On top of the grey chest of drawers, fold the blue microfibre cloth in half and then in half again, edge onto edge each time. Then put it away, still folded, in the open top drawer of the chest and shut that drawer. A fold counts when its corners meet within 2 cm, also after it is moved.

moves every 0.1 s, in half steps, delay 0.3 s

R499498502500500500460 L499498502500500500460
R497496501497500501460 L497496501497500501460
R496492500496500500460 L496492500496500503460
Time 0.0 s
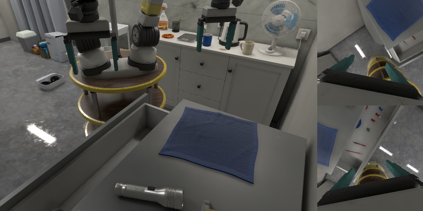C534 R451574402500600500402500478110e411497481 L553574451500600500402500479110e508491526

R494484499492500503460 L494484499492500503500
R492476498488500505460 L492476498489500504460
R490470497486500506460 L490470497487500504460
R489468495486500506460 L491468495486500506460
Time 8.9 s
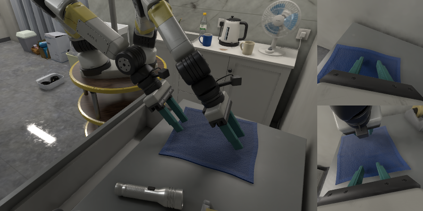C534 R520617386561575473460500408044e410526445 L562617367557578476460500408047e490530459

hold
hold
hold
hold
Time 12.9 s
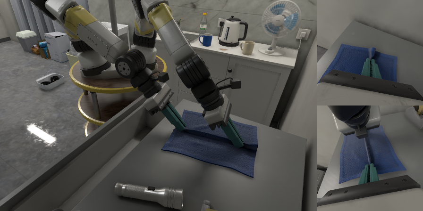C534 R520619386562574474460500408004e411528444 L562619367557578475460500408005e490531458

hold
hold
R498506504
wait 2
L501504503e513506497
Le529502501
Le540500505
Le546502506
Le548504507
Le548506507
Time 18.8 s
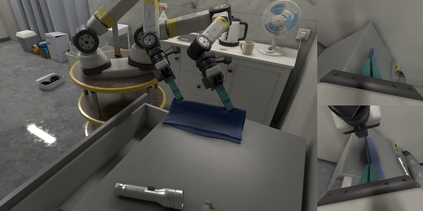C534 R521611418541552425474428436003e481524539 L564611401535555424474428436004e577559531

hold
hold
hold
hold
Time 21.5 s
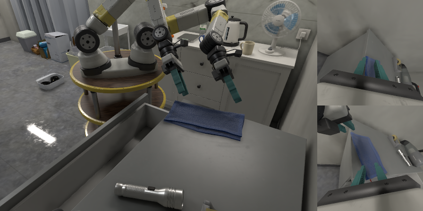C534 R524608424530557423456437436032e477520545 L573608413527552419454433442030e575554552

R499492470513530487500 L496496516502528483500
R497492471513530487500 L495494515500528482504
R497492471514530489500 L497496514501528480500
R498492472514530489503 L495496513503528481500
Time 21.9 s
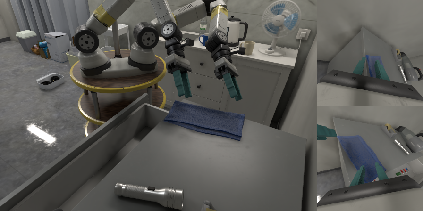C534 R525606416516564425434450444036e478519537 L573608416515550415432443454034e571548557

R498492470515530488500 L495494513502528483500
R498494472515530488500 L495494515502528483503
R500496473513530487500 L491496513502526483500
R501496476513530488504 L486498511502526483500
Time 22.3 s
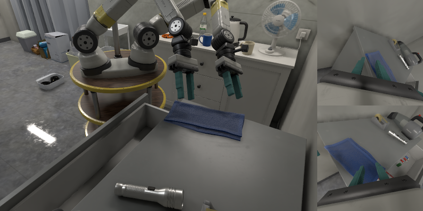C534 R525605410505571430418462456039e480520528 L572607419504550413416454470038e566537558

R504498479514530489500 L478500504502526483500
R508502484515530488500 L469500500502524483504
R510504485513530487500 L463500497501522485500
R511506488513528487504 L460500495503522486500
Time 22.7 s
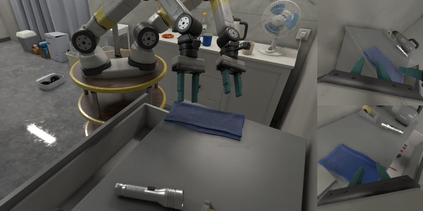C534 R526604404496579438407474473043e483523518 L570607421493551415407466488041e561528555

R513508488515528488500 L460502495503522486500
R511506488515530488500 L460502495501522485504
R511506488514530489500 L460502495501524485500
R511506488514530489503 L458500494501524485500e485480463
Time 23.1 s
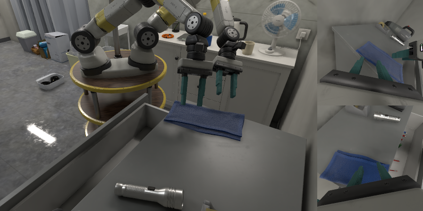C534 R528606401491585448402484491047e485528508 L564607420485554417403476502045e558524550

R512506486513530487500 L460502495503522486500
R513506488513530487500 L460502495503522486503
R512504490515528488500 L462500496500522487500e484482465
R510506489513526488500 L464500495500520487500e481482463
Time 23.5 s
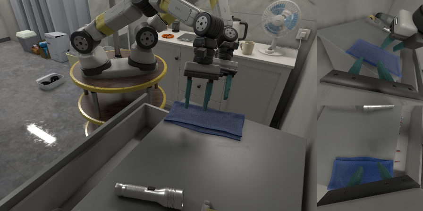C534 R531607398488591460401492512050e487536495 L555608419477557421403488519049e556520545

R505504491509520491500 L472500497501514489500
R504502497507512495500 L482500500501510494500
R500500500504506497500 L490498502
hold
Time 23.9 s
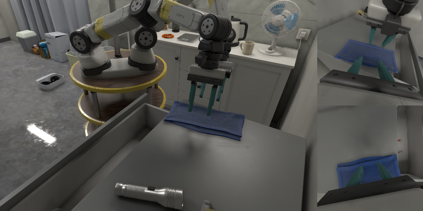C534 R535609394489596474406499535050e485544482 L547609417471561426407498536052e552516538

L496498503
hold
R499500502 L497500501
R501510498498498499500 L496510491500498500500
R504524496498494499500 L496520482501496498500
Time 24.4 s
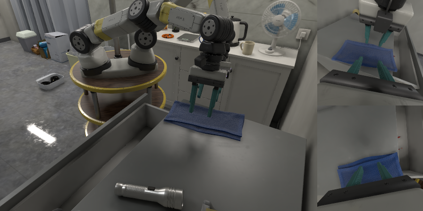C534 R535610394489597476408499539050e484547477 L545609417469561427408500539052e551515536

R507536495500494500500 L496530478501494498500
R507540495501494498500 L494534477500494500500
R504530497 L495528484
R500518500 L496516494
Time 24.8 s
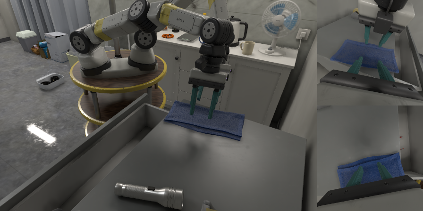C534 R536612393490596476407500537050e485548477 L545612415471562427407500537052e552517534

hold
hold
hold
hold
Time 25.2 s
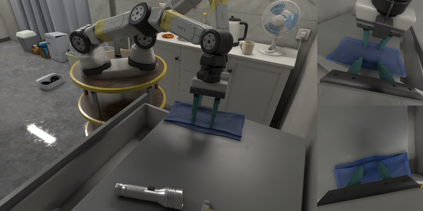C534 R538619392491597476406500535050e486552476 L545618411472562426406500535052e557522531

R496502503 L497502501
hold
R496504503 L497500501
hold
R496504503500500500490 L497502501500500500490
hold
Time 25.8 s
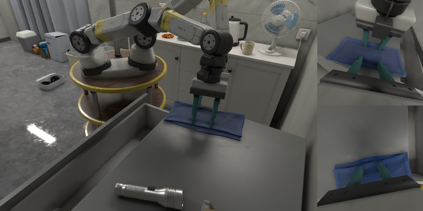C534 R538619392491597476406500535050e486552476 L545618411472562426406500535052e557522531

hold
hold
L496500503501500498497
hold
R496504503500500500490 L496502503500500500492
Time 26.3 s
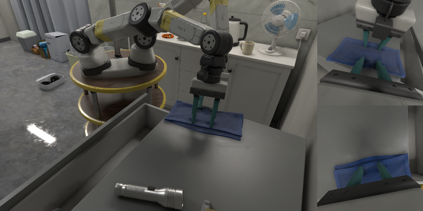C534 R538619392491597475406500534050e486552476 L545618411472561426406500535042e557522531

hold
L499502502
hold
hold
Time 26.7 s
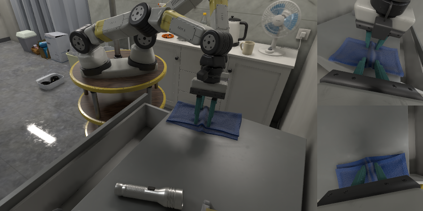C534 R538619392491597475406500534031e486552476 L544618411473562426406500535032e557522531

hold
hold
R497506501
hold
R495504502
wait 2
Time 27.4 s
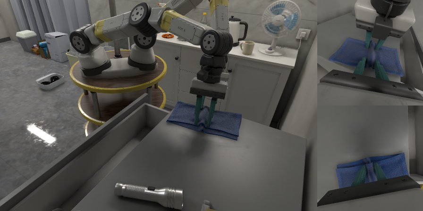C534 R538619392491597475406500534031e486552476 L545618411472561426406500535032e557522531

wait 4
R496506503
hold
L498500504
hold
L499502502
hold
hold
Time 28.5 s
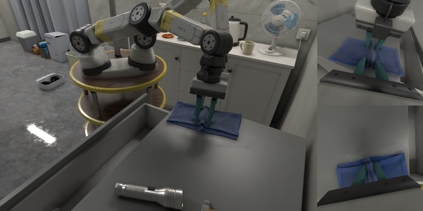C534 R538619392491597475406500534031e486552476 L545618411472561426406500535032e557522531

hold
hold
hold
hold
hold
hold
hold
hold
hold
R496504503
hold
hold
R496506503
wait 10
R496504503
hold
hold
R496506503
R496506503500500500490 L499500502501500498490
hold
hold
L496502503
L496502503500500500497
R495504502
R495504502500500500494 L499502502502500501496
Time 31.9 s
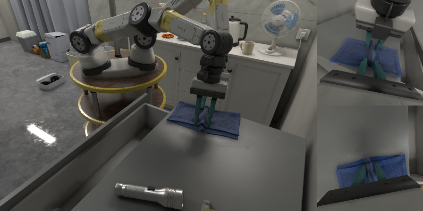C534 R538619392491596475406500534031e486552476 L545618411472562426406500535022e557522531

hold
R496506503
hold
hold
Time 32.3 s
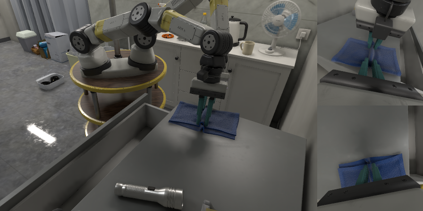C534 R538619392491597475406500534015e486551476 L545618411472561426406500535015e557522531

hold
R495506502500500500492 L498502504501498498492
R495506502500500500492 L496502503501498498492
R496506503502502501492 L496502503500500500492
hold
R497506501500500500500 L499502502500500500495
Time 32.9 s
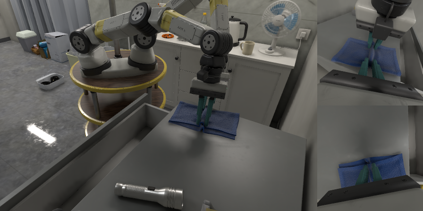C534 R538619392491596475406501534016e486551476 L545618411472562426406500535015e557522531

R495506502500500500495 L499502502501500498495
R495506502500500500495 L499502502501500498495
R495506502500500500495
hold
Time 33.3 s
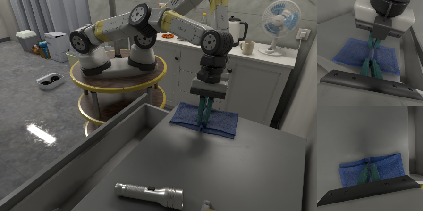C534 R538619392491597475406500535010e486552475 L544618411472561426406500535010e557522531

hold
hold
hold
hold
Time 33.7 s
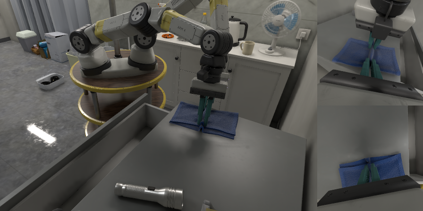C534 R538619392491597475406500534008e486552476 L544618411472561426406500535009e557522531

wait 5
R496496498498502495500 L500492500498500495500
R498480495495502488500 L503478495496502487500
R499458488491504478500 L504458488491504478500
R500436482488506471500 L505442482488506471500
R500424473485508468500 L507432472487508469500
R502424465485510468500 L510430462486510466500
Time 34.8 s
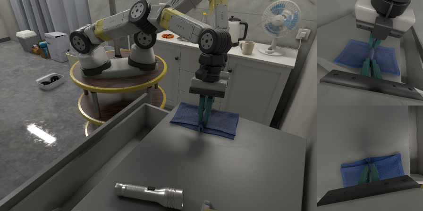C534 R538618391495596474406505535008e485548478 L545616410474561425407505536008e556521532

R500428455484514469500 L510430454485512468500
R498432447484516469500 L510432445484514469500
R494438441484514469500 L505438437483514471500
R490446436482512469500 L496448433483512471500
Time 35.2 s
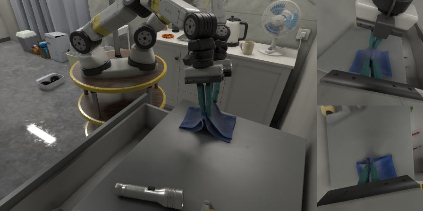C534 R539605387513593466411526538008e479533483 L547604405483560422412526539008e550515532

R485460432481510468500 L490460427481508468500
R479472427481508468500e468484475 L482472426479506467500
R475486434479504467500e457478469 L477486435479504467500e550564463
R471498447479502467500 L474498449479504467500e565586470
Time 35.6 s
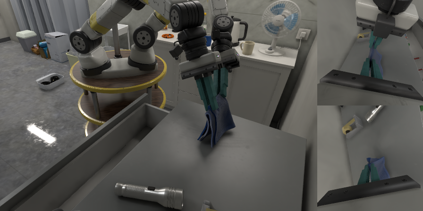C534 R538590373531582452426552542008e473526482 L548590390488553416426552543008e549514526

R469506473482502473500 L472510475484502474500e563590482
R470518494488502480500 L471518494487500482500e554582491
R467522508490500484500 L469520509489500486500e546576494
R460520518494500490500 L461520519492500489500e537566498
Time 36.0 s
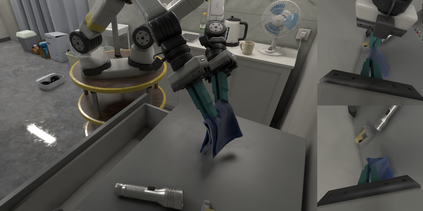C534 R534587358547565440443574536008e463520476 L544586375496542409444574537008e557526519

R453512526496500494500 L455518527495500493500e529554501
R451514534496500494500 L451518534496498496500e527556500
R440516539e392502461 L439522541497500496500e521554497
R431522543497498496500e403502475 L430526545497500496500
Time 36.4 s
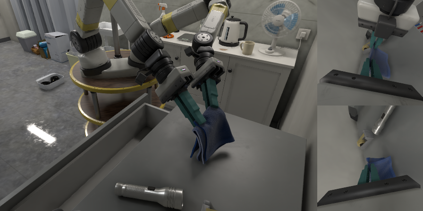C534 R526592358553555435452582531008e441514465 L537591375500535406453582531008e567541518

R429528547497498496500e412506480 L429530547
R433536544e422510481 L430536545
R436542542e435514483 L435542543
R440546539e442518482 L440544539
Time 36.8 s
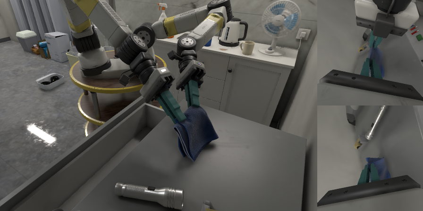C534 R514596367554552434454584529008e418513457 L525596384501533406455584529008e572551518

R444548535e449522481 L445546537
R451546531e456524480 L451544531e509590469
R459542528e464524482 L458540526e514652476
R469534522e472522484 L468532524e506680488
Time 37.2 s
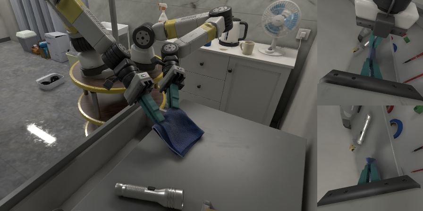C534 R501604375554551434455585528008e403515455 L512604392501533406455584529008e573560513

R478522516499500497500e482516486 L478522518499500497500e493668496
R487514509 L487512509e485626499
L494504504e489562499
hold
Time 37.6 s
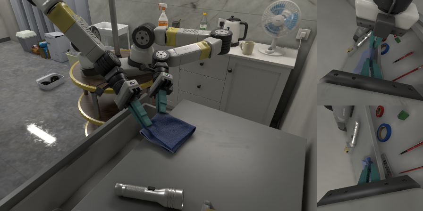C534 R491614382554552434455584529008e394519452 L502614398501533406455584529008e575588509

hold
hold
R497498501
hold
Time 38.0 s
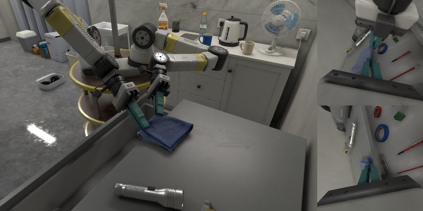C534 R489617382555551434455585529008e393520451 L500616399501533406456585529008e573605509

L498500504e497514501
R496500503 L496502504e493528501
R496500503499500497500 L495504506e489542499
R496500503497500496500 L493506505500500500500e484558501
R496502503 L493506505e475578501
R496502503497500496500 L493506505499500502500e462598501
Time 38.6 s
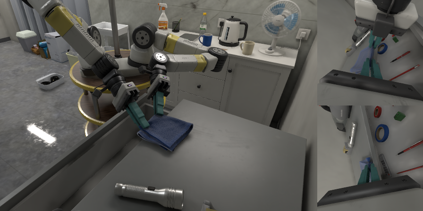C534 R489617383555551434455585529008e393520451 L500616400501533406456585529008e573607509

R496502503 L493506505e447614502
R496502503 L493506505500500500500e441608501
L495506506e449578499
R499498502499500497500 Le467546499
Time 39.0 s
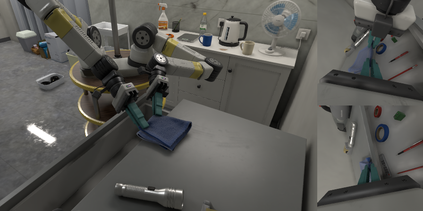C534 R489617383556549433457586527008e391522450 L499618400501533406455584530008e567624510

hold
R497498501498500499500
L498502504502500501500
hold
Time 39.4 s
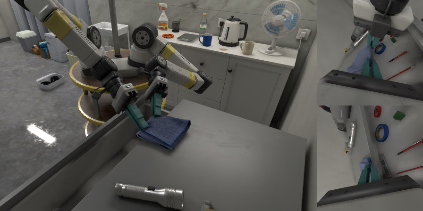C534 R488618383556549433458586527008e391523449 L498619401501533406455584529008e557641510

hold
hold
hold
L499498502500500500500
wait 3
R499500502500500500517 L499502502502500501517
R499502502500500500528 L499504502502500501528
R499502502 L499506502
R499502502
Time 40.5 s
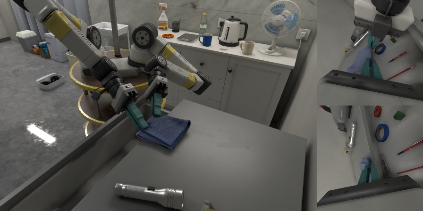C534 R488618383557548433458587527008e390523449 L498619401500533406455584529008e557642510

R498502504 L496502503502498501500e504492496
R498502504 L496502503503498504500e510484494
R495500506 L493500505502500505500e512480495
R489496508 L489496508504500506500e513474491
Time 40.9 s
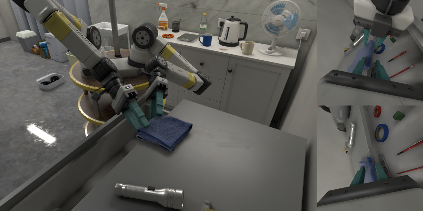C534 R488619383556548433458587527036e391523449 L498620401501534406454584530036e557642511

R478488513 L479490514508500511500e516462477
R469480520500500500508 L472482520512500517500e519448467
R469478525 L475476523514494525500e515444461
R475480523503496499515 L486472524514486530500e512444459
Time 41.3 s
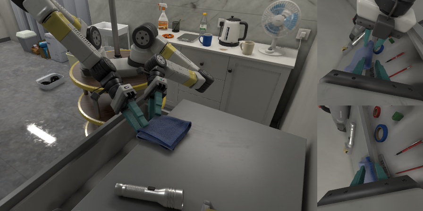C534 R487619384557548433458587527036e390523449 L496620402500536407451581531036e559638509

R486484520506494501500 L500468522513478531500e512436459
R496486516508492502522 L514466521512470533500e515428463
R506488514508490502500 L522466518513464536500e515422467
R507490513510490503507 L525466517513464536500e514418473
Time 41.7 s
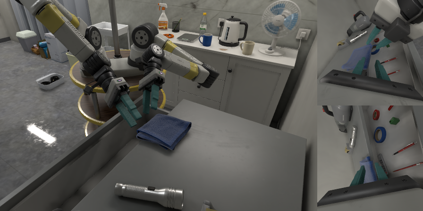C534 R481614389558549435457586527037e384518455 L492615407498545411433566535036e563626502

R505490512511490501500 L527464518513462536500e513416480
R505490512509490500507 L527464518513462536500e511416488
R505490512508490502500 L525466517513462536500e513416497
R507490513510490503504 L525466517511464535500e512418506
